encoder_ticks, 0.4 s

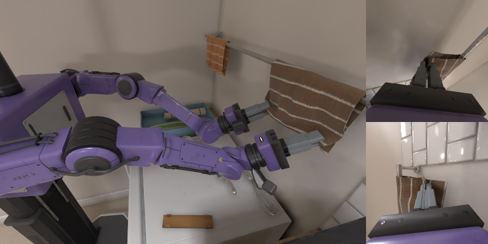R joints 106 -5 11 48 -146 -77 89, 827 -187 384, 85 -16 50, 49 -9 -87, 2. L joints 100 -17 16 40 -160 -72 94, 799 -12 366, 85 -17 50, -49 10 86, 12. Torso joints 814. Base. Camera 506 -465 644, 4 82 -57, 100 -7 -2
3251,1995,2176,2591,384,1168,3061,2,3186,1855,2232,2499,232,1231,3119,12,814,0,0,2048

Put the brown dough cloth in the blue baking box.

3249,1992,2169,2583,389,1174,3061,0,3179,1853,2229,2486,231,1239,3117,6,814,0,0,2048
